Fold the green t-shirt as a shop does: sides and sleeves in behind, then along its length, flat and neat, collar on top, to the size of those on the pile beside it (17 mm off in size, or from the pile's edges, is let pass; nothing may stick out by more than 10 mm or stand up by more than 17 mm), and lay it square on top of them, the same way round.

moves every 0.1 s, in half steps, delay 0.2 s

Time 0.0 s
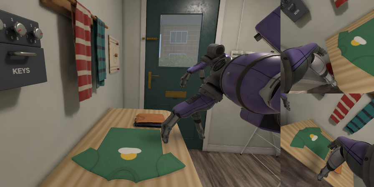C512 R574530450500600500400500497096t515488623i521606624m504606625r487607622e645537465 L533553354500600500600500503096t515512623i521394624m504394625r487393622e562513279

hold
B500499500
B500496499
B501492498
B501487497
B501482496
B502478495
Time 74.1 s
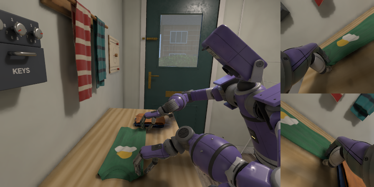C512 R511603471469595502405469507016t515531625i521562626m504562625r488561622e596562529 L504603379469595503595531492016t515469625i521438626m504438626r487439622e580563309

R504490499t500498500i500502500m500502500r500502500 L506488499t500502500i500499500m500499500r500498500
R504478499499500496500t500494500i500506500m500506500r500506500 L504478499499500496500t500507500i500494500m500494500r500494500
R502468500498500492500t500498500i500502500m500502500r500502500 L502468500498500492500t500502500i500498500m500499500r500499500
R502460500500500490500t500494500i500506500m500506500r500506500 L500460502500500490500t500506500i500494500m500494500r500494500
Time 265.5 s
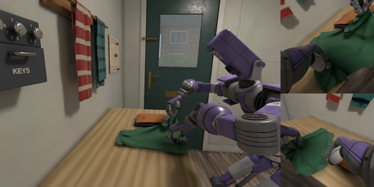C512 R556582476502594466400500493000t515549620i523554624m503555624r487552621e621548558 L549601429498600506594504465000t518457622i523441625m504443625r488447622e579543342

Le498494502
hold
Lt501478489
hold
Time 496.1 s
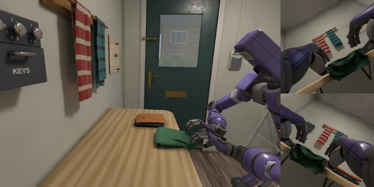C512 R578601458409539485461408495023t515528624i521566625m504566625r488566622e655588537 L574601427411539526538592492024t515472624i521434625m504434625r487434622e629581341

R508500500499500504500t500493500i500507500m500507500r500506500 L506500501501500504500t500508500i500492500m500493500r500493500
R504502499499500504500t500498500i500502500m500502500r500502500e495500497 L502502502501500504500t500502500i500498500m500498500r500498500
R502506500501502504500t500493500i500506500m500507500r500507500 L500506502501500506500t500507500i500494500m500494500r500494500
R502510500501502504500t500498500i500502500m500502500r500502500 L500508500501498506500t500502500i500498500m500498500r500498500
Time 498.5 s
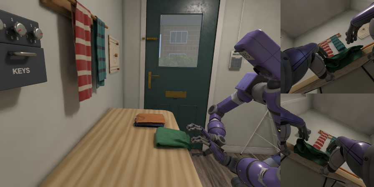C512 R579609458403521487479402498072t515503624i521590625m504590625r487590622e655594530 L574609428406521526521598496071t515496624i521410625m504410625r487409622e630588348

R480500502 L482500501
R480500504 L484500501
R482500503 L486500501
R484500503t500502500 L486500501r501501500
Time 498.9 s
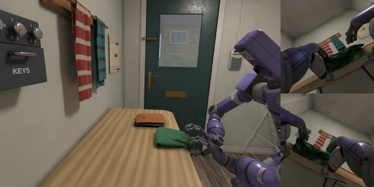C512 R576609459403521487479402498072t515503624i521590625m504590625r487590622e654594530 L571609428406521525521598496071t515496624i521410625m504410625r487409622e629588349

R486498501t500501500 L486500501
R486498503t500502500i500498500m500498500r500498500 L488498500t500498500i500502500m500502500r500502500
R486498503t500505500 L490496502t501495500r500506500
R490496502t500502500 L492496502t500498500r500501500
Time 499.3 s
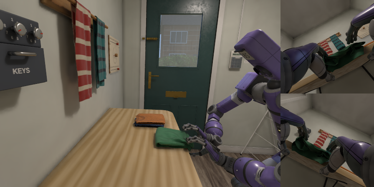C512 R573609459403521487479402498071t515504624i521590625m504590625r487590622e653593529 L568609428406521526521598496072t515496624i521410625m504410625r488410622e628588349

R494494501t500504500i500498500m500499500r500498500 L496496501t500496500i500502500m500502500r500504500
R498494500t500510500i500494500m500496500r500496500e493494503 L498494498t501487500i500508500m500504500r500504500
R500494500t500502500i500497500 L500494500t501477498i499514499m500507499
R500496502t500507500i500496500r500496500 L502494500t502471495i499518499m500511499r500505500
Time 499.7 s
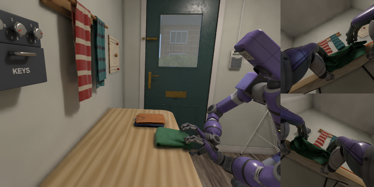C512 R571608460403521487479402498066t515507624i521588625m504588625r487588622e652593529 L566608428406521525521598496066t515493624i521412625m504412625r488413622e627587350

R500496502t500499500m500498500r500498500 L502494500t501480496i500514499m500511499r500508500
R500494502t500503500r500496500 L502492500500500502500t500485497i500507499r500509500
Rt501512498i500493499m500495499 L504490499t500491498i500499500m500502500r500504500
R502496500t500502500i500495500m500495500r500496500 L506490499t499497500i500494501m500499501
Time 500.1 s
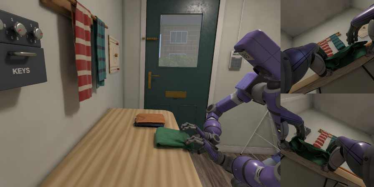C512 R570607460403521487479402498054t515514624i521582625m504584625r488584622e651592530 L566608428406522525521598496037t516479624i520431625m504423624r488420622e628587349

R504498499m500495500r500497500 L508492500t499503500i500490501m500496501r500496500
R506498499t500503500i500498500m500499500r500494500 L510494500t499501500i500494501m500498501r500499500
R504498499t501513498i500493499m500498499 L510502498
R502498500t500502500i500496500m500495500r500496500 L508502498t500499500i500502500m500503500r500503500
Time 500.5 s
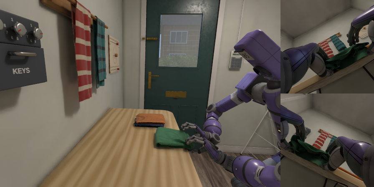C512 R571606460403521487479402498045t515518624i521577625m504579625r488579622e651592530 L567606428405520526520598496040t515480625i521426625m504424625r488424622e628587349

R502500502 L508502498t500494499m500501499r500506500
R504500501t499497501i500499501m500496501r500497500 L506500499t500497500i500503500m500502500r500503500
Ri500499500m500501500r500496500 L506500499t500496500r500505500
R502498500t500509498i500495499m500499499r500495500 L504500499t501490498i500506499m500504500e496496501
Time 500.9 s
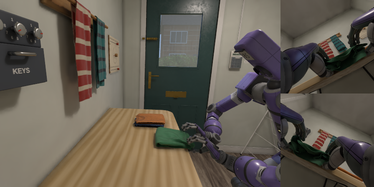C512 R571606460403521487479402498036t515523624i521573625m504575625r488574622e651592530 L569606428406521525520598496040t515480624i521425625m504425625r488426622e628587348

R502498500t500501500i500497500m500497500r500498500 L504500499t500498500i500503500m500504500r500501500
R504500499t500502500i500498500m500499500r500497500 L504498501t500496499i500503499m500502499r500503500
Rt501511498i500493499m500496500r500497500 L504498501t501489498i500508499m500504499r500503500
R502500500t502524493i500486496m500493498r500497500 L504498499t502477493i500514497m500507498r500504500
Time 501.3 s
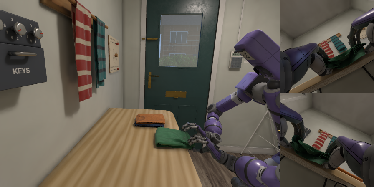C512 R572606460403521487479402498029t515527623i521569625m504573625r488569622e652592531 L570606428406521525520598496029t516473623i521430625m504428625r488430622e628587348

R502500500t503526490i500485495m500491497r500497500 L504498499t502476491i500514496m500508498
Rt502518493i500489497m500492498r500496500 Lt501484494i500511497m500507499r500504500
R502500500t501511496i499491498 Lt500494498i500506498m500503500r500504500
Rt501508497i499492498m500498500r500497500 Lt500498500i500504499r500504500
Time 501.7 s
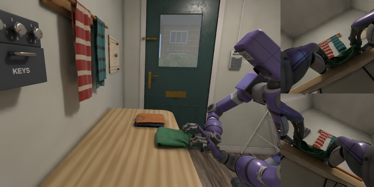C512 R573606460403521487479402498007t516541620i521560623m504566623r488566622e652592531 L571606428406521525520598496006t517458620i521439623m504435623r488434622e628587348

Rt500505499i499493499m500499501r500497500 Lt499501501i500503500m500500501r500503500
Rt500502500i500495499r500497500 Lt499503502i500502500r500503500
Rt500499501i500497500m500500501r500497500 Lt499505502i500501500m500499501
Rt500498501r500497500 Li500500501r500502500
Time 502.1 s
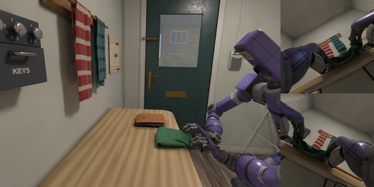C512 R573606460403521487479402498006t516541621i521561624m504563624r488562622e652592531 L571606428406521525520598496005t516459621i521439624m504437624r488439622e628587348

Rt499497501i500499500 Lt500504502
Rt499497501 Lt500503501i500499500
Rt500497501i500501500 Lr500501500
Lm500501500
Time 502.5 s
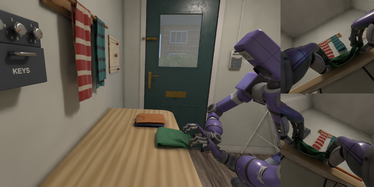C512 R573606460403521487479402498010t515536623i521560625m504563625r488558622e652592531 L571606428406521525520598496012t515465624i521439625m504437625r488442622e628587348

Rt500498501m500501501 Lt500501501i500500501
hold
Rt500499500
Rr500499500 Li500501500r500501500
R500498500t500505499i500497500m500498499 L500498500t500495498i500504499m500502500
Rt501511497i500494499m501496499 Lt501492498i500505499m500503500r500501500
R500498500t502519493i500489496m501494497 L500498500t501485495i500508497m500505499
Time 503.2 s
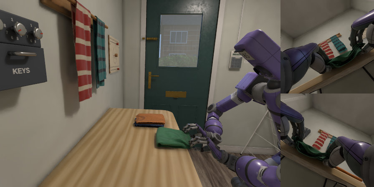C512 R573606460403521487479402498014t515533624i521561625m504564625r488558622e652592531 L571605428406521525520598496013t515467625i521439625m504437625r488442622e628587348

R500498500t503525489i499486494m500492497 L500498500t502478491i499512495m501506498r500501500
R500496500i499486494r500499500 L500496500t503476489i499514494m501507497r500502500
Li499515494
R500498500i500485494 L500498500
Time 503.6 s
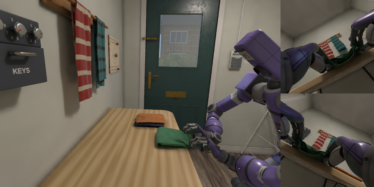C512 R573605460403521487479402498005t516539622i521558624m504560624r488557622e652592531 L571605428406521525520598496003t516460623i521442625m504441624r488444622e628587347

R500498500t502523489m501494498r500499500 L500498500t502477489m500506498
Ri499484494 Li499516494
R500498502 L500498500r500501500
R500496502500500498500t502523489r500499500 L500496500500500498500t502476489m500506497
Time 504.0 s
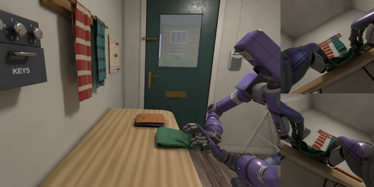C512 R573605460403521487479402498004t516540622i521558624m504559624r488556622e652592531 L571605428406521525520598496002t516459623i521442625m504442624r488445622e628586347

R498496500m500494497 L500494500m500507497
R498494500501500496500t503524489 L498494500499500496500i499517493
R498492500501500494500 L498494500499500494500r500501500
R498490500501500494500i500483494m500494498 L498490500499500494500t503475488
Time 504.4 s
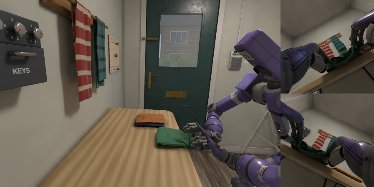C512 R573604460403522487478402498004t516540623i520558625m504559624r488555622e652591531 L571604428406522525521598496002t516459623i521442625m504443624r488446622e628586347

R498488500501500494500 L496488501497502494500
R496486501500498492500m500493498r500499500 L494486499498502492500
R494484501500498490500t502525488i499483493m501493497 L494484499498500490500
R493482503500500490500i499482493m501493497r500499500 L492484500498500488500
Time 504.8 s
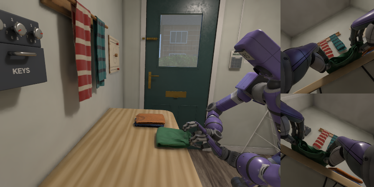C512 R572602460404526487474403498004t516540623i521558625m504559624r488555622e652590533 L570602428407526526525597495002t516459623i520442625m504443624r488447622e628584345

R490480502502500487500 L490482500498502488500
R488478502502500487500 L488480500498502488500
R488476502501500485500m500493497r500499500 L488476502497500486500e488474492
R486474503501500484500t502526488 L486474503495500485500
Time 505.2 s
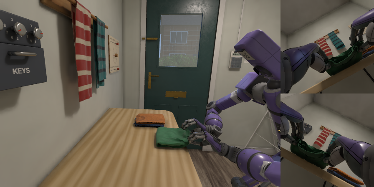C512 R571599460407533486467406497004t516539623i521558625m504558624r488554622e652587535 L569599428409533526533594493002t516459623i520442625m504443624r488447622e627581343

R482470501503500481500 L482470501495500483500
R478468502502500479500e478470510 L478470500496500480500
R474468501502500479500e473466509 L474468503496500478500
R468464502504500477500t502527488m500493497 L468464502495500476500
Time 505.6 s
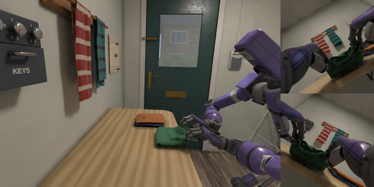C512 R568594461411544487456410496004t516539623i522557625m504558624r488553622e650583537 L566594428414544525543590490002t516459623i520442625m504443624r488447622e625576341

R466464502503500475500 L465462501493500475500
R464462503503500473500 L464462501493500475500
R460460502501500473500i498482493m501492497r500499500 L460460504495500474500
R458460502501500473500 L458460504495500473500e473442505
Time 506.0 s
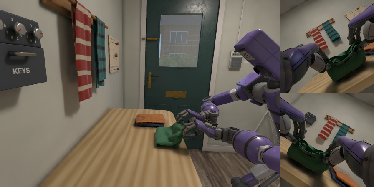C512 R562587461420559488441419494003t516539624i522557625m503558624r488553622e644576539 L560587429422559523557581487002t516460623i520442625m504444624r488447622e621568340

R458458502503500473500t503528487 L458458502493500473500
R458458504503500473500i500481492 L458458502493500475500
R456458502503500473500e462442491 L456458502495500474500
R452458505501500473500e460440485 L452456505495500473500
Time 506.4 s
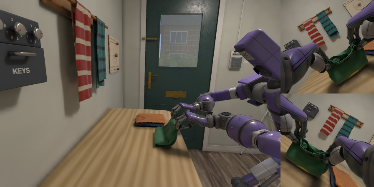C512 R553579462433573489427432493003t516539624i520557626m504557624r488552622e636566538 L551579429435573520572568484002t516460623i520442625m504444624r488447622e616557341

R450458504501500473500r500499500e464444482 L450458505495500473500
R450458504501498473500 L450458505495500474500
R452456503501498475500t502529486 L452456503497502476500
R456458504501500475500 L456456504497502476500
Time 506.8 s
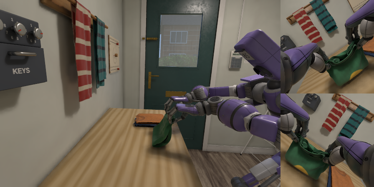C512 R544571463448585490415448493003t517538624i523556626m504557624r488551622e628554534 L542571430450585517583552481002t516460623i520443625m504444624r488447622e611546345

R462458503501500475500 L462458503495500476500e482450536
R474458503500500478500 L474458503496500478500e484454536
R486460501501500482500 L484460501496500480500e491464526
R494460499501500484500 L494460501497500482500e494468522
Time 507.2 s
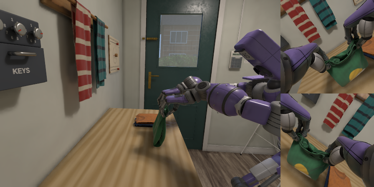C512 R535563463465593490407464491003t517538624i523556626m504557624r488551622e621544528 L533563431466593515591536479002t516460623i520443625m504444624r488447622e607536352

R496460501501500484500 L498460500497500484500e494470522
R498464500501500485500 L500464500497500486500
R500466500502500487500 L500466500497500486500
R502470500500500488500 L500468500498500488500
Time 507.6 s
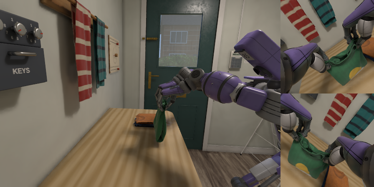C512 R533554463477597490403477491003t517538624i523556626m504557624r488551622e617537523 L531554431479597512595524478002t516460623i520443625m504444624r488447622e605529357

R504472499500500490500 L502472500498500492500
R508474498501500494500 L508476498499500494500
R512476500501500494500 L512476500499500494500
R518480499 L518480499499500494500
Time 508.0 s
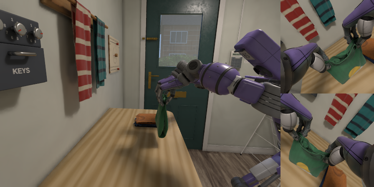C512 R534548463486599491402485491003t517538624i523556625m504557624r488551622e615532519 L532548431487599511596515478002t516460623i520443625m504444624r488447622e605525361

R520482498501500496500 L520482500499500496500
R522484500501500496500 L522484498499500496500
R522484498499500496500 L522486498499500496500
R522488500499500496500e509488506 L522488498e506488491
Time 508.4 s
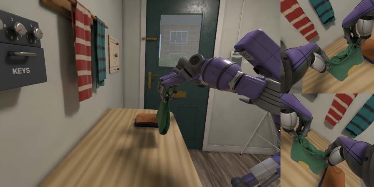C512 R537544463489599491401488491003t517538624i523556625m504557624r488551622e616529519 L535543431490599510597512478002t516460623i520443625m504444624r488447622e605522361

R522490500 L522488498500500498500e506488491
R520490500 L520490498e506490491
R518492499500500498500 L518492499502500498500
R514494497 L514496499
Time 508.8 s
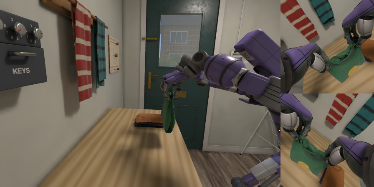C512 R542541463491599491401491491003t517538624i523556625m504556624r488551622e617527520 L540541430492599510597510478002t516460623i520443625m504444624r488447622e606520359

R510496498 L512496500500500498500
R508496500 L508496498
R506498501 L504496499
L502498500
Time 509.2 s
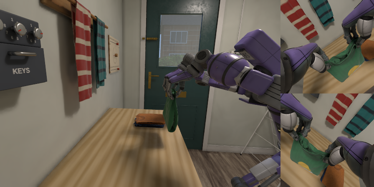C512 R545540462492599491401491491003t517538624i523556625m504556624r488551622e618526522 L543540430493599511597509478002t516460623i520443625m504444624r488447622e607519358

hold
hold
hold
hold
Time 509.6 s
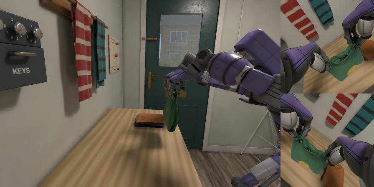C512 R546539463492599491401491491003t517538624i523556625m504557624r488551622e618526522 L544539430494599510597509478002t516460623i520443625m504444624r488447622e607519358

hold
hold
hold
hold
hold
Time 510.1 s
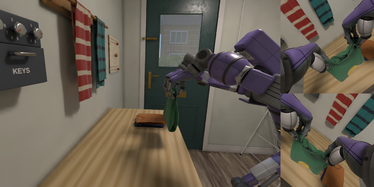C512 R546539463492599491401491491003t517538624i523556625m504557624r488551622e618526522 L544539430494599510597509478002t516460623i520443625m504444624r488447622e607519358

hold
B500499500
B500495500
B500490500
B500484500
B500479500
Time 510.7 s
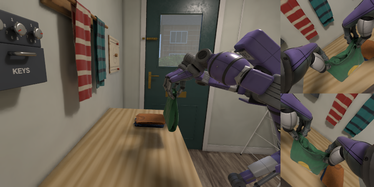C512 R546539463492599491401491491003t517538624i523556625m504556624r488551622e618526523 L544539431494599511597509478002t516460623i520443625m504444624r488447622e607519359

B500475500
B500472500
B500469499
B500465499
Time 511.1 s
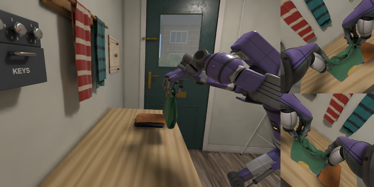C512 R547539473492599491401491491003t517538624i523556625m504556624r488551622e618526531 L545539440494599511597509478002t516460623i520443625m504444624r488447622e608519367

B500463500
B500462500
B500463500
B500462500
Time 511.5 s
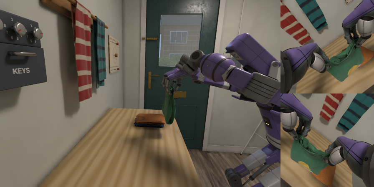C512 R548539488492599491401491491003t517538624i523556625m504556624r488551622e619526545 L546539456494599510597509478002t516460623i520443625m504444624r488447622e609519381

B500463500
B500464499
B500468499
B500471500
